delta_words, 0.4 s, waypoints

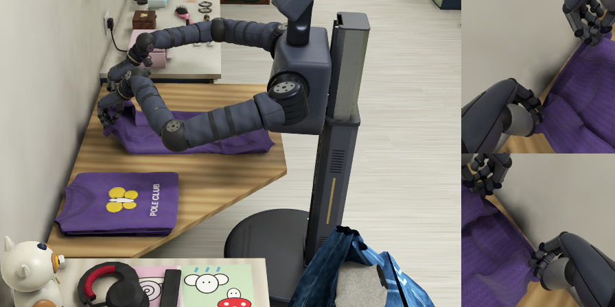R -393 1033 1853, -6 100 3, -93 -4 -36, 0, tips 15 47 121, 26 55 125, 4 57 125, -12 52 122, -28 53 109. L -388 1033 1666, -6 100 -4, 94 4 -33, 0, tips 15 -47 121, 19 -60 126, 4 -55 124, -12 -52 122, -28 -53 109. Base. Camera 1859, 1 57 82, 100 -2 0

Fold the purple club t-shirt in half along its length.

R right 10 up 9 tipaway 0t505524486i494484492m501490496r500501500l500501500 L right 10 up 9 tipaway 0t504475486i500522491m501508496r500498500l500499500 B500500500
